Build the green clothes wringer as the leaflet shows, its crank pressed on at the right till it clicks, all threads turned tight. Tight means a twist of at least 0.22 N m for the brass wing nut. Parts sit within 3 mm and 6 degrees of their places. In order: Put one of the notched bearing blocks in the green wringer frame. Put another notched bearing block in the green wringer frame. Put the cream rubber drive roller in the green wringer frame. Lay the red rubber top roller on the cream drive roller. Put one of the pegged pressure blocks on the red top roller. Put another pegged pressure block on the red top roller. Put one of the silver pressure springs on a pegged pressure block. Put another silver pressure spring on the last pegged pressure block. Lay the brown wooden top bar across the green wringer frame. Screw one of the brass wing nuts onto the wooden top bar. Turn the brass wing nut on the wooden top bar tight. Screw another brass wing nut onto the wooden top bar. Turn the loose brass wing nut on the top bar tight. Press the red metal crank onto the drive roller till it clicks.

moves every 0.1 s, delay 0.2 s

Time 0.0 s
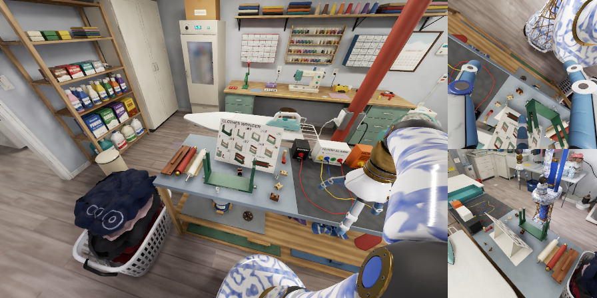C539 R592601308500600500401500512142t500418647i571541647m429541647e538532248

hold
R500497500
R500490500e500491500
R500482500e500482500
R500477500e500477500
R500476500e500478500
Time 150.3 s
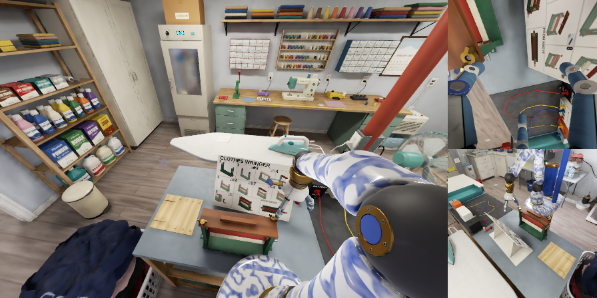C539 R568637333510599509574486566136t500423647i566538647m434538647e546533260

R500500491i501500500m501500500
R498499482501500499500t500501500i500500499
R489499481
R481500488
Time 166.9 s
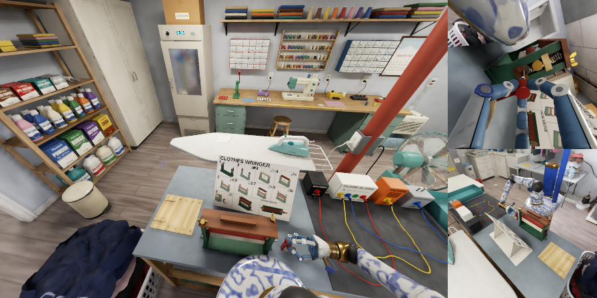C539 R571676309401501514510443581018t500485646i514509645m483509646e628619242

R488500502t499519489i478488486m528485481
R490500502
R491500501
R492500501
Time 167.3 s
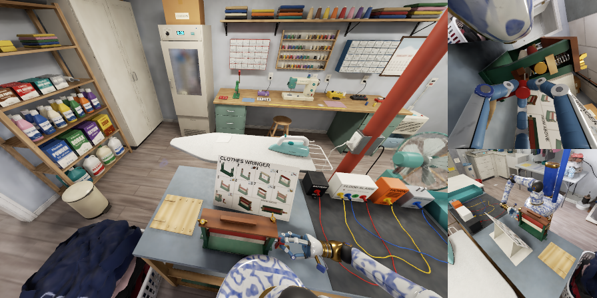C539 R564677310401503516511441580018t500485646i514509645m484509646e628619241

R495500501
hold
hold
hold
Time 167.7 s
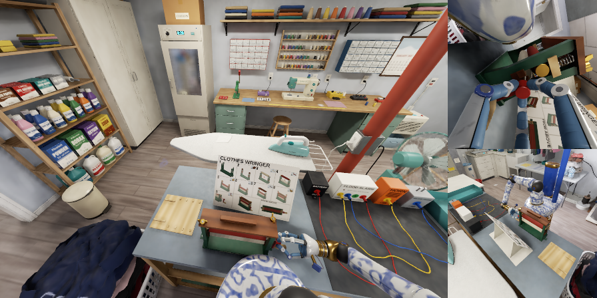C539 R562677311401503516511441580018t500485646i515509645m484509646e628619242

R496499500
R492499501
R490500501t499519489e500503500
R491500501t499519489e499505499
R493500501t499518490
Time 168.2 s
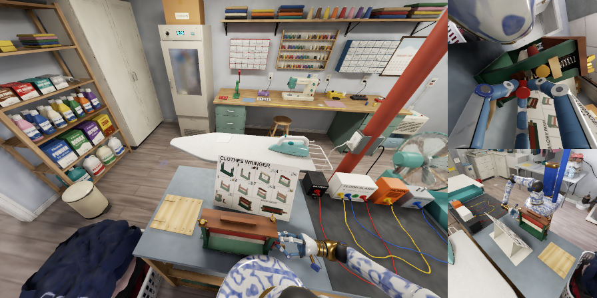C539 R559676311401503516511441580018t500485645i515509645m484510646e628619242

hold
hold
hold
R500500500
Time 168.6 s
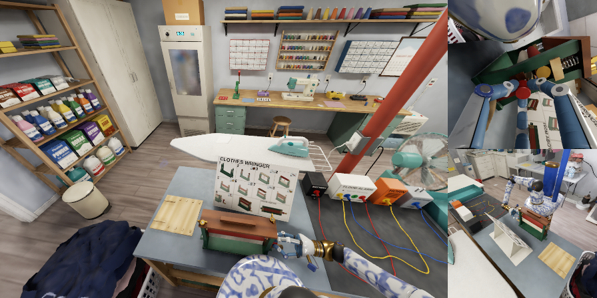C539 R558678311401503516511441580018t500485645i515509645m484510646e628622241

R503500499
R504500499t499518490
Rt499518490i477489486m527485481
Rt499518490
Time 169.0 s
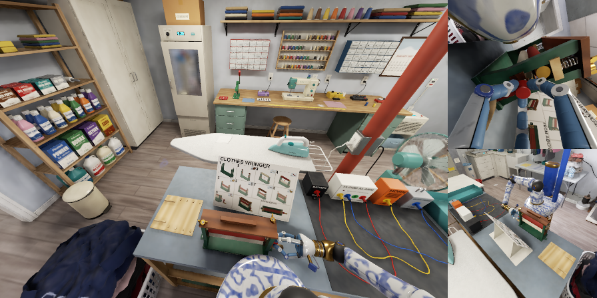C539 R559678311401503516511441580018t500485645i515509645m484510646e628621241

Rt499518490
Rt499518490
R501500500t499518490
R500500500t499518490
R500500500t499518490
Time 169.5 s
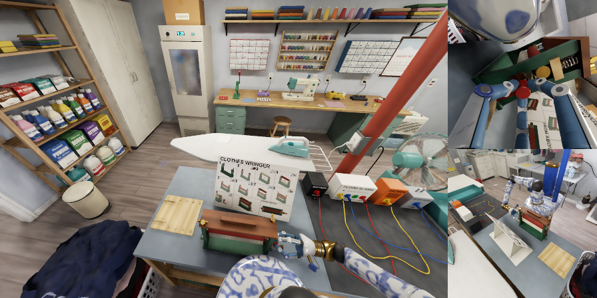C539 R559678311401503516511441580018t500485645i515509645m484510646e628621241

Rt499518490i478488487
Rt499518491
Rt499518491
Rt499514493i483491491m522488487
Rt500505498i494497498m508496497
Rt500499500i500501500m499500500
Ri501500500m499500500
Rt500498499i501501499m499501499
Rt500498499i502501499m499501499
Rt500493500i505503500m496503500
Rt500491501i507504501m494503500
